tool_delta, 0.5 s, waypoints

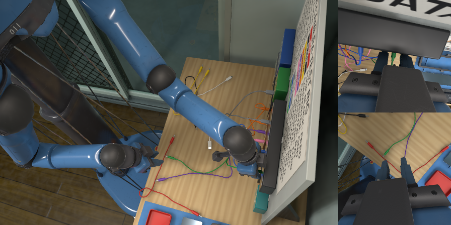R -203 972 338, 42 88 23, 49 0 -87, 28. L 134 917 263, 30 95 -9, -28 0 -96, 28. Base. Camera 1156, -14 87 47, 99 16 0

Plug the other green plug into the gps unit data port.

R500500500 L487500477 B500500500
